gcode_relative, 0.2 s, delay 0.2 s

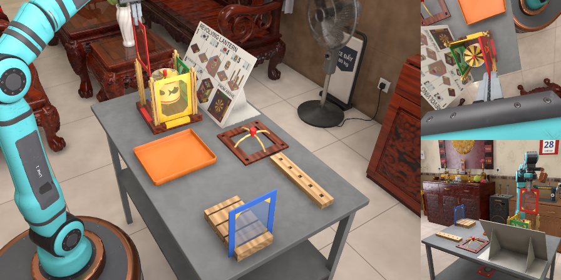R 585 85 414, 0 0 -100, -92 38 0, 2. Base. Camera -209 -936 918, 58 51 -63, 65 -76 -1

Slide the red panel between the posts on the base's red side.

G91 G1 X0.4 Y0.7 Z-4.2 A0.0 B0.0 C0.0 S0.4
